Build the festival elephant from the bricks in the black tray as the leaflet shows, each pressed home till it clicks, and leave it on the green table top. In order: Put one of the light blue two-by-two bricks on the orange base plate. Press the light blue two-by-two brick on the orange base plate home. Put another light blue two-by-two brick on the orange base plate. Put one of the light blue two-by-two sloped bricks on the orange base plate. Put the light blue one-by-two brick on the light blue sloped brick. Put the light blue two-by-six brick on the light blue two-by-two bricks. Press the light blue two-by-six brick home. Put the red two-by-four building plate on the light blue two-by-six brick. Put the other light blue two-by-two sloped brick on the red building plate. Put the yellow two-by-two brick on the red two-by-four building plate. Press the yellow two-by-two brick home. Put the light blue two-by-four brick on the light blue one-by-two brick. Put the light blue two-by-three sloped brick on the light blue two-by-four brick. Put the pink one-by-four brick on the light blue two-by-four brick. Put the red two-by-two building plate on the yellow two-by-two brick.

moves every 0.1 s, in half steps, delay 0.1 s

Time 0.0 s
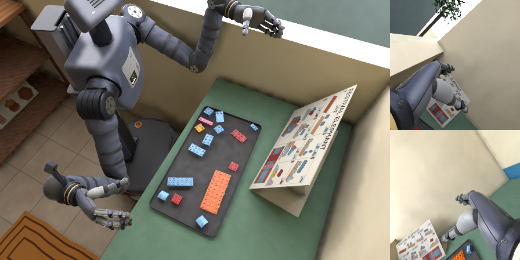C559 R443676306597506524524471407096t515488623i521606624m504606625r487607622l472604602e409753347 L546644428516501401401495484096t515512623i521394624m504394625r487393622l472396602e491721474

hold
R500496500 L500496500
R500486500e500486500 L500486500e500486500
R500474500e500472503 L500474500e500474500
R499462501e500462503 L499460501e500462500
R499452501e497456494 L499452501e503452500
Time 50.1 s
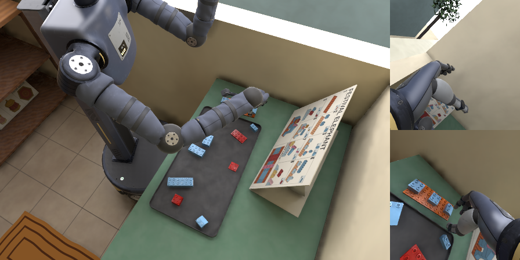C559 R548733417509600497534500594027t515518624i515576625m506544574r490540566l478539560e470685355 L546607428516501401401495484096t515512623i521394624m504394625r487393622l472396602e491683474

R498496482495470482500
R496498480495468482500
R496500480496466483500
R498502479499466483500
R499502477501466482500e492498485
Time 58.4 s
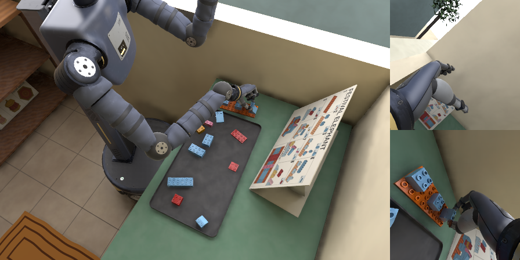C559 R548737425555580478537500593015t516526624i516567625m506545563r490543556l478542551e458701358 L546607428516501401401495484096t515512623i521394624m504394625r487393622l472396602e491683474

Rt500498500i501502500
Rt501497500i501503500
Rt500493500i500507500m500499503r500499502l500499501
Ri499507500m500499506r500497503l501497503
Rt499496500i499504499r500498506l501498505
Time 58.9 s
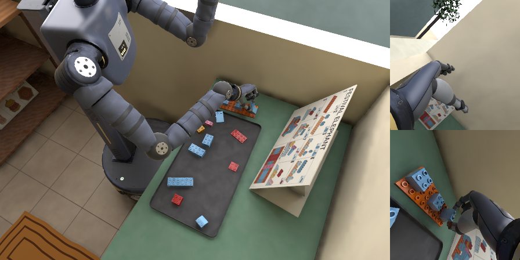C559 R548737425555581478537501593024t516520624i517573626m506544564r490542557l478541551e458701357 L546607428516501401401495484096t515512623i521394624m504394625r487393622l472396602e491683474

R501498501i499501500m500500506r500499504
R500486500m500500506r500500503l500500502
R497474497r500501504l500500503
R481466477502498504500m500500503
R460468455503496508500r500500502l500500503
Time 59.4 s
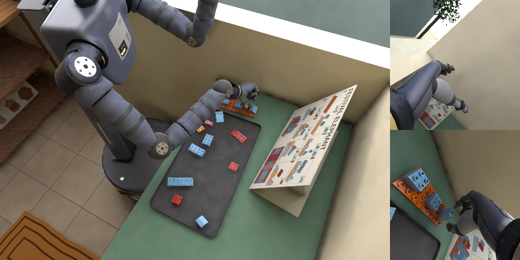C559 R548733424555581478537501593027t515518624i515576626m506543573r490541563l478539557e458699355 L546607428516501401401495484096t515512623i521394624m504394625r487393622l472396602e491683474

R443474432505494515500r500500502
R433482422508492521500r500499501
R431488418510490525500l501500501
R430492420508490527500
R430494420508490527500
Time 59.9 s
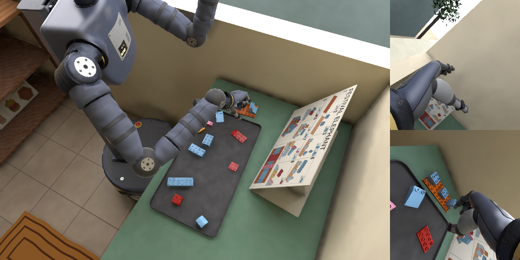C559 R531728406542590487530500595027t515518624i515576626m506543574r490540566l479539559e447692334 L546607427516501401401495484096t515512623i521394624m504394625r487393622l472396602e491683474

R431496418508490527500
R431498418507490528500
R431498418507490528500
R430500420507490528500
R430502420506490529500
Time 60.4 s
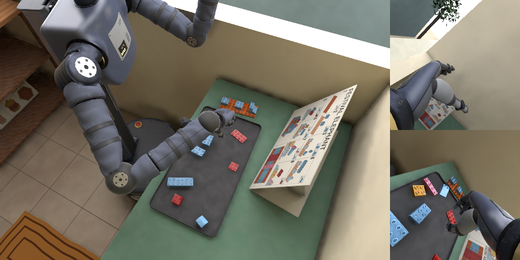C559 R512727385521598496521500598027t515518624i515576626m506543574r490540566l479539559e432682320 L546607428516501401401495484096t515512623i521394624m504394625r487393622l472396602e491683474

R431504418504490528500
R431506418504490528500
R431508418504490528500
R430508420504490528500
R431510421504490528500
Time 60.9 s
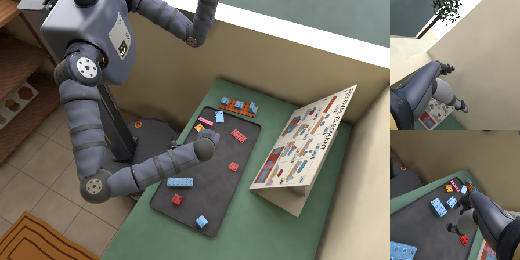C559 R493729364497600500512500599027t515518624i515576626m506543574r490540566l479539560e421673313 L546607428516501401401495484096t515512623i521394624m504394625r487393622l472396602e491683474

R433514422503490527500
R439518428501490525500
R445520436501492520500
R458524454499496513500
R473522470499498507500
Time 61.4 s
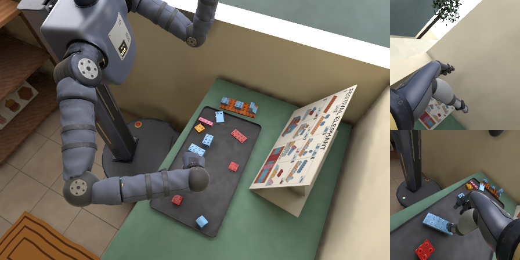C559 R476733345476597501504499600027t515518624i515576626m506543574r490540566l479539559e414669310 L546607428516501401401495484096t515512623i521394624m504394625r487393622l472396602e491683474

R487514488
hold
hold
hold
R500512500
R500526500
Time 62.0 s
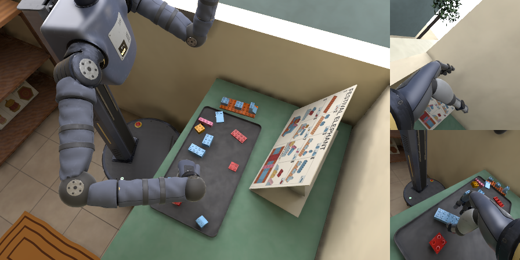C559 R473735343474597501503500600027t515518624i515576626m506543574r490540566l479539559e414670310 L546607428516501401401495484096t515512623i521394624m504394625r487393622l472396602e491683474

R500532500
R500530500
R500524500
R500518500
hold
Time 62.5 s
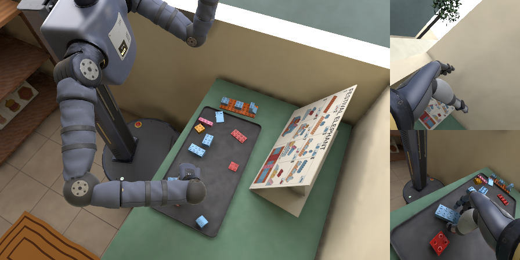C559 R473743343474597501503500600027t515518624i515576626m506543574r490540566l479539560e415673312 L546607428516501401401495484096t515512623i521394624m504394625r487393622l472396602e491683474

R500502500
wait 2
Rt500505501i500494500
hold
Rt500505500i500494500
Rt500506500i500494500
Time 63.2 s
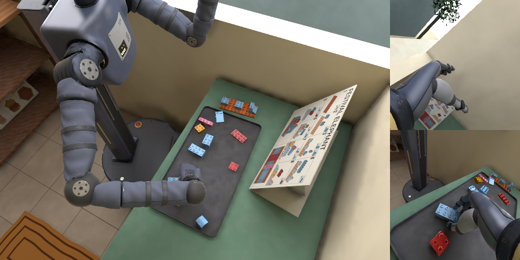C559 R473743343474597501503500600021t515521625i515571626m506543574r490540566l479539560e415673312 L546607428516501401401495484096t515512623i521394624m504394625r487393622l472396602e491683474

Rt500506500i500494500
Ri500494500
Rt500507498i501492498
Rt501519494i502480493m500500497r500500498l500500498
Rt503530488i505470487r500500497
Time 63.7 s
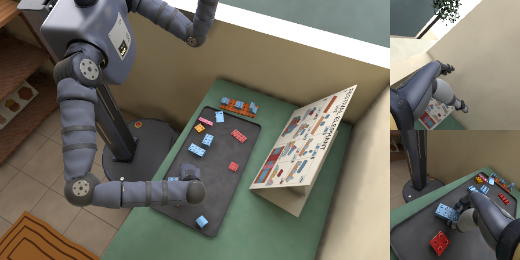C559 R473743343474597501503500600016t515524625i515567626m506543574r490540566l479539559e415673312 L546607428516501401401495484096t515512623i521394624m504394625r487393622l472396602e491683474

Rt503533487i505469486m500500497l500500497
R500494500t503534487i506469486m500500497r500500497
R500480500m500500497r500500497l501501498
R508466512i504468486m500500497l501501498
R518456533500502500500m500500497r500500497l500501498
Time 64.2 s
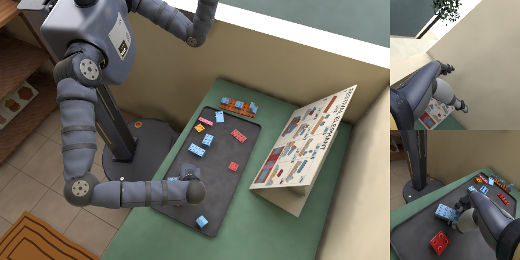C559 R474741343474597501503500600014t515526624i515566625m506544569r491540561l479540556e415672311 L546607428516501401401495484096t515512623i521394624m504394625r487393622l472396602e491683474

R534456555500506500500e524500503
R547466573500508500500t504533487m500500497r499500497l500500498e537512510
R555476585500510500500
R556482590500510500500t505533487m500500497r500501498l500501498
R555486588500512500500
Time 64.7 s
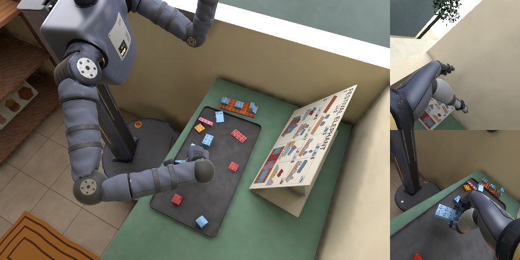C559 R484732360474597502510500600014t514526624i517566626m506544565r490540558l479540553e425676315 L546607428516501401401495484096t515512623i521394624m504394625r487393622l472396602e491683474

R553488590500512500500
R553490590500512500500t506533487m500501499r499501499l500501499
R555492588501510499500
R555496588501510499500
R556496590500512500500m500501500r500502499
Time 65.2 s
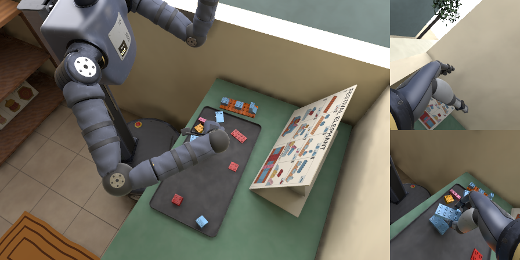C559 R499729384474597505519500598014t516526624i517566626m506544563r490542556l478542551e441684325 L546607428516501401401495484096t515512623i521394624m504394625r487393622l472396602e491683474

R556498590500512500500e563514547
R555498588500512497500
R555500588500512497500
R555502588500510500500
R555506588500510500500
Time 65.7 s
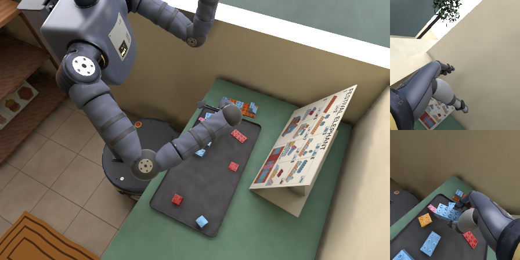C559 R514729408475597507530500595015t516526624i517566626m506545563r490543555l478542551e457688340 L546607428516501401401495484096t515512623i521394624m504394625r487393622l472396602e491683474

R553508590500512497500
R550512584500510497500
R546516574501508499500
R535520554
R520524532
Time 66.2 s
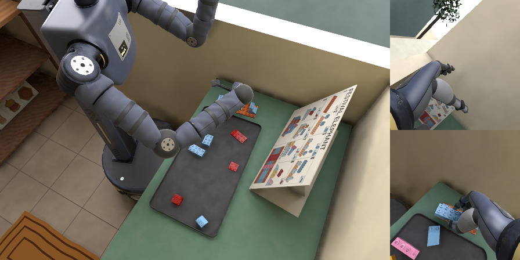C559 R527732430475596510537500593015t516526624i517566626m506545563r490543555l478542551e469690358 L546607428516501401401495484096t515512623i521394624m504394625r487393622l472396602e491683474

R508522512
hold
R501502499499502499500
hold
hold
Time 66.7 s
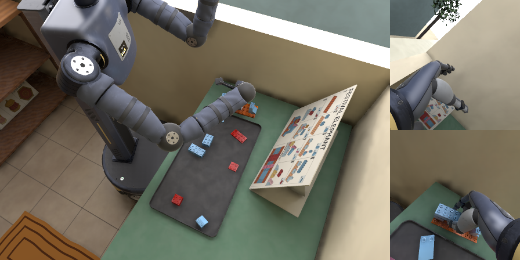C559 R529735433476597509538500592015t516526624i517566626m506545563r490543555l478542551e469690360 L546607427516501401401495484096t515512623i521394624m504394625r487393622l472396602e491683474

R500502500500504497500
R500504500500506497500
R500506500500506497500
R500508500
R500510500t506533487
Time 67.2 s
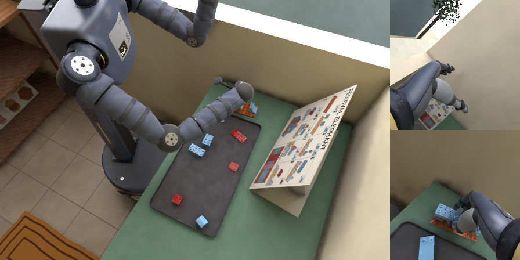C559 R529736433478597510542500591015t516526624i517566626m506545563r490543555l478542551e468691359 L546607428516501401401495484096t515512623i521394624m504394625r487393622l472396602e491683474

R500508500
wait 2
Rt502517496i501483495
R500500500t500499500i500499500
Rt500498500i500501500
R500500500t501498500i501503500
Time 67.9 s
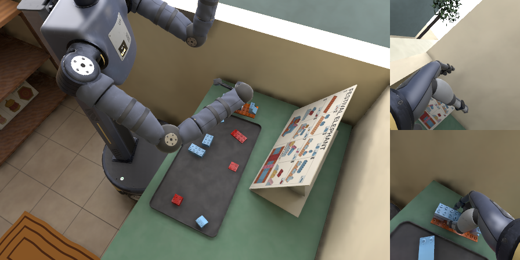C559 R529737433478597510542500591018t516523625i517567626m506545563r490543555l478542551e468692359 L546607428516501401401495484096t515512623i521394624m504394625r487393622l472396602e491683474

Rt501497500i501503500
Rt500493500i500508500m500499503r500499502l500499501
Rt499494500i499507500m500499506r500498506l501498505
Rt498497500i498505500r500499504l500499503
R500496500m500500506r500497504l501498505
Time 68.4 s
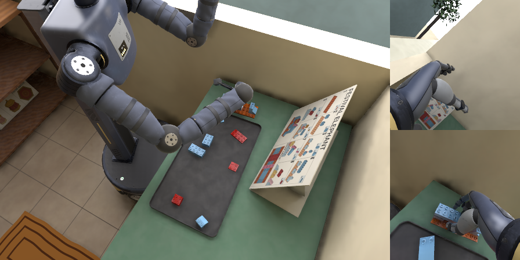C559 R529737433478597510542500591028t516517625i516575626m506544568r490541560l478540555e468692359 L546607428516501401401495484096t515512623i521394624m504394625r487393622l472396602e491683474

R500480500m500500505r500499505l500499504
R501466496m500499505
R508470483
R515484465r500500502l501500501e504482484
R519496455
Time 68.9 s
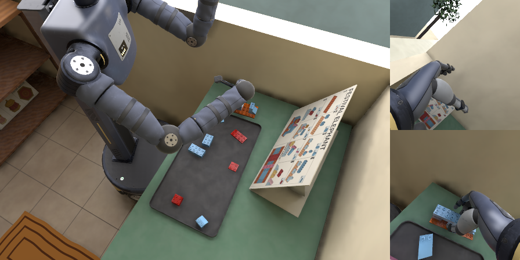C559 R531732429479597510542500591027t515518625i515576626m506543574r490540565l478539559e469689357 L546607428516501401401495484096t515512623i521394624m504394625r487393622l472396602e491683474

R518502457
R510510474
R502518491
R499528501
R497536506
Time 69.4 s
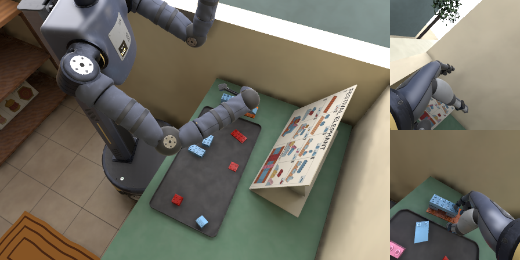C559 R534734424479597511542499591027t515518625i515575626m506543574r490540566l479539559e468688356 L546606428516501401401495484096t515512623i521394624m504394625r487393622l472396602e491683474

R496538504
R494536500496500504500i499504500
R494512497
R490488496i499507501
R469480507i499506501
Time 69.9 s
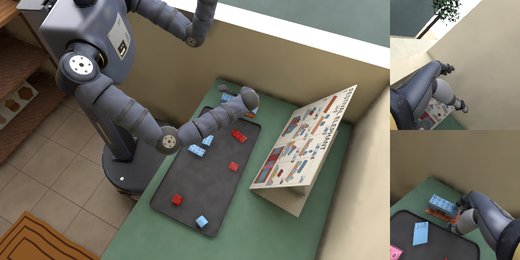C559 R533734424478597511542499591027t515518625i515575625m506543574r490540566l479539559e468689355 L546607428516501401401495484096t515512623i521394624m504394625r487393622l472396602e491683474

R444480522i500502501
R429494530i500499500
R433502528i501498500
R460512517i500498500
R488518508e494504495
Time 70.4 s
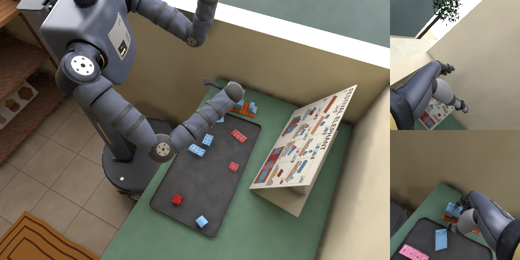C559 R519732430478597510542500591027t515518625i515576626m506543574r490540566l479539559e462692350 L546606428516501401401495484096t515512623i521394624m504394625r487393622l472396602e491683474

R500528503i500499500
R500536503
R499538501
R497534497i499504501
R495514493i499506501
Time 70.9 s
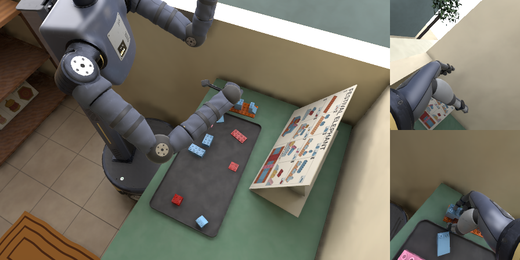C559 R519735431480597513542497591024t515518625i516571624m506543574r490540566l479539559e462693351 L545606428516501401401496484096t515512623i521394624m504394625r487393622l472396602e491683474

R497488489i499507502
R500468492i499506501
R501456499i499502500
R499470501i500499500
Ri500498500
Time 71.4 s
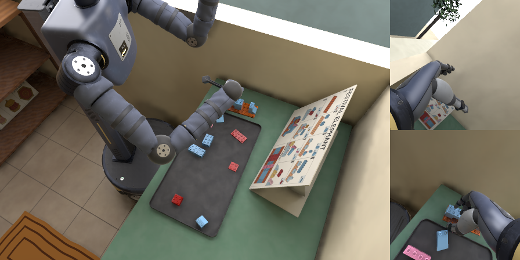C559 R519728430478597510542500591028t515518625i514578626m506543574r490540566l479539559e463690349 L546607428516501401401495484096t515512623i521394624m504394625r487393622l472396602e491683474

R500498500
Ri500498500
Ri500499500
Rt500497500i500504500
Rt500488501i500514501
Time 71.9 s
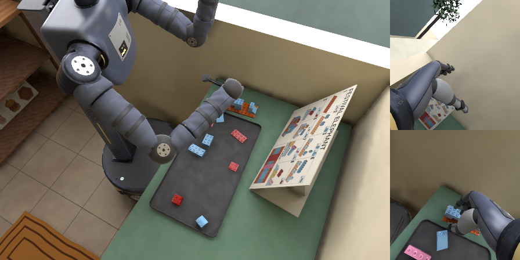C559 R519728430478597510542500591028t515517625i515576626m506543574r490540566l479539559e463690349 L546607428516501401401495484096t515512623i521394624m504394625r487393622l472396602e491683474

Rt500478500i500522500
Rt500475499i500522499
Rt500481498i501516497
hold
hold
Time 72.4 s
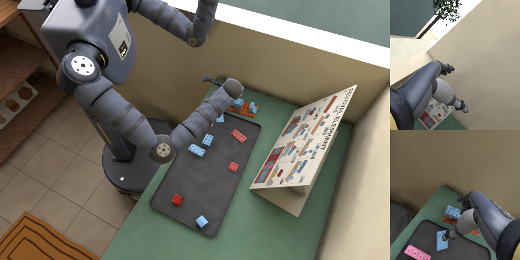C559 R519728430478597510542500591070t515489623i515604624m506543574r490540566l479539559e463690349 L546607428516501401401495484096t515512623i521394624m504394625r487393622l472396602e491683474

hold
R503496494t500503501i499496501
R505492486499502499500t500512501i499488501
R509492476498506496500t500515501i500488501
R511496470498508496500t500512499i500491499
R514500461497510494500t500509494i500491490
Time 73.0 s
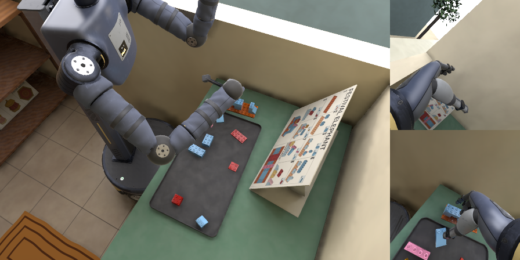C559 R520726426480598510544500590052t515501625i515592626m506543574r490540566l479539559e462689346 L546607428516501401401495484096t515512623i521394624m504394625r487393622l472396602e491683474

R515504457497512494500t500510488i500489484
R515506454495514493500t501511484i501489484
R515508454495514493500t501510487i501497492
R516510453495512493500t501505493i501497497
R518512454495512493500t499500500i500499500
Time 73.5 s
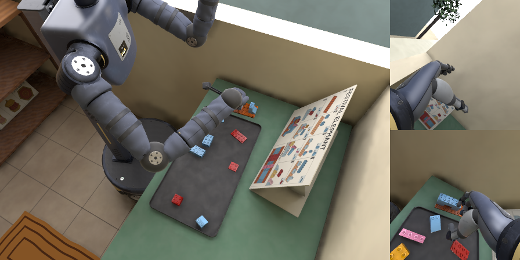C559 R524728414487599508554500584029t516517608i516578609m506543574r490540566l479539559e457688340 L546607428516501401401495484096t515512623i521394624m504394625r487393622l472396602e491683474

R516512455494514492500t500505499i501492497m500500498r500500498l500500499
R515514454494514492500t500502499i500500499m500501500r500501500l500500501
R515516457495514493500t501506498i501497499m500500499r500500499l500500499
R515518457495514493500t500498500i500502501m500500501r500500501l500500501
R514518461495512493500m500500501
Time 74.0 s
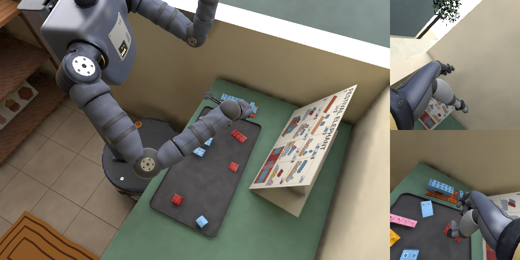C559 R529732402494600505565500576023t516521606i517574607m506544573r490540565l479539559e452688335 L546607428516501401401495484096t515512623i521394624m504394625r487393622l472396602e491683474

R513518463494512495500
R511520470494512495500
R510520474496510496500
R508520480497506497500e494498495
R505518486497504497500
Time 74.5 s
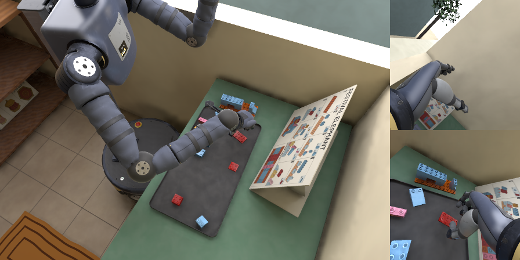C559 R532737393499600501572500570026t516518607i517575608m506544574r490540566l479539560e449689333 L546607428516501401401495484096t515512623i521394624m504394625r487393622l472396602e491683474

R502516491
R500514497499502499500
R500508500
hold
hold
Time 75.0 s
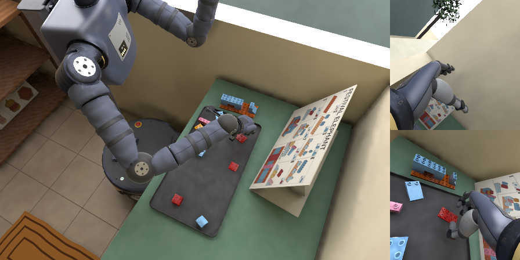C559 R533740392500600500573500568026t516518607i517575608m506544574r490540566l479539560e449689333 L546607428516501401401495484096t515512623i521394624m504394625r487393622l472396602e491683474

hold
R500512500
R500524500
R500530500
R500528500
R500526500
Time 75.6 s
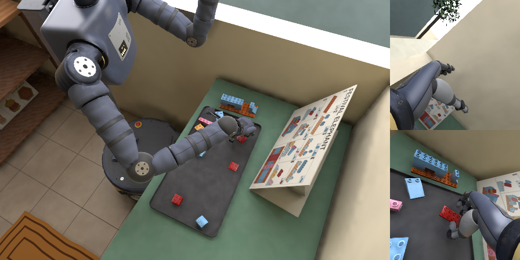C559 R533745392500600500573500568026t516518607i517575608m506544574r490540566l479539560e448691335 L546607428516501401401495484096t515512623i521394624m504394625r487393622l472396602e491683474

R500518500
R500508500
hold
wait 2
Rt501505500i501495500
hold
